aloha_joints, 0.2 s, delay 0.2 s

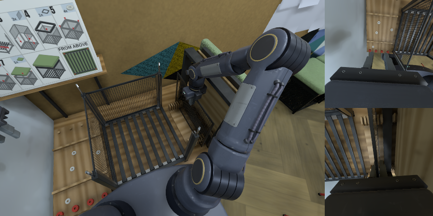R joints 29 31 11 103 -37 46 6, 435 -365 234, 0 -3 -100, 0 -100 3, 4. L joints -30 5 -40 95 -17 78 -6, 394 334 462, 0 0 -100, 0 -100 0, 30. Torso joints 578. Base. Camera 39 -28 881, 53 -22 -82, -38 -92 0
[-0.528, 0.094, -0.692, 1.658, -0.291, 1.358, -0.105, 0.28, 0.502, 0.532, 0.195, 1.791, -0.650, 0.807, 0.110, 0.03, 0.578, 0.000, 0.000, 0.000]

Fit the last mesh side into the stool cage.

[-0.528, 0.094, -0.692, 1.659, -0.291, 1.358, -0.105, 0.28, 0.476, 0.502, 0.192, 1.798, -0.656, 0.834, 0.131, 0.00, 0.578, 0.000, 0.000, 0.000]
